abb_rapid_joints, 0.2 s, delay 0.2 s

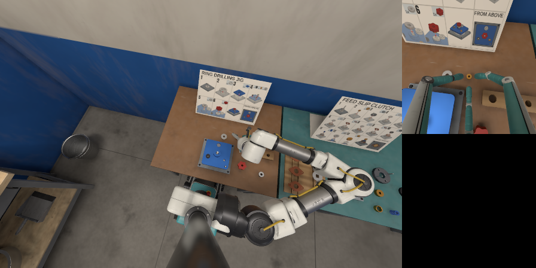R joints 100 55 -89 140 -114 83 15, 445 -120 98, 52 10 -85, -25 -93 -26, 32, tips 0 -22 199, 20 11 199, -19 11 199. Torso joints 313. Base. Camera 86 9 953, 34 11 -93, 30 -95 -1
MoveAbsJ [100.4,55.4,-89.3,139.7,-113.6,82.7,15.1], vmax, fine, tool0;
g_MoveTo 32.2;
Set_thumb [0.0,-22.5,199.1];
Set_index [19.6,11.3,199.1];
Set_middle [-19.4,11.2,199.1];
Set_torso [313.4];
Set_base [0.0,0.0,0.0];

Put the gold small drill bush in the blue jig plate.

MoveAbsJ [98.7,51.7,-90.3,127.1,-102.6,83.0,5.3], vmax, fine, tool0;
g_MoveTo 32.7;
Set_thumb [0.0,-22.7,199.2];
Set_index [19.7,11.6,199.0];
Set_middle [-19.6,11.4,199.2];
Set_base [-0.1,0.0,0.0];
